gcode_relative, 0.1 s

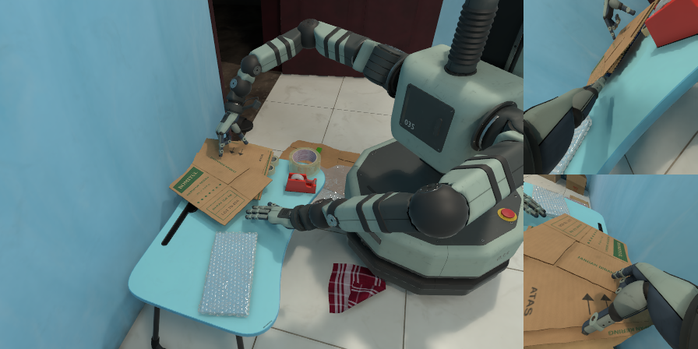R 489 -413 313, -6 34 -94, 99 12 -2, 60, tips 13 -11 103, 13 88 104, 5 37 62, -8 34 55. L 504 -86 253, 14 -23 -96, -55 79 -26, 25, tips 47 -87 63, 23 -121 81, 3 -129 85, -15 -122 82. Camera 792 512 1065, -29 -68 -67, -89 45 -7

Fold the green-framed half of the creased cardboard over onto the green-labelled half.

T1 G91 G1 X-0.1 Y-0.1 Z-2.8 A0.0 B0.0 C0.0 S59.9
T2 G91 G1 X0.2 Y-1.6 Z-5.8
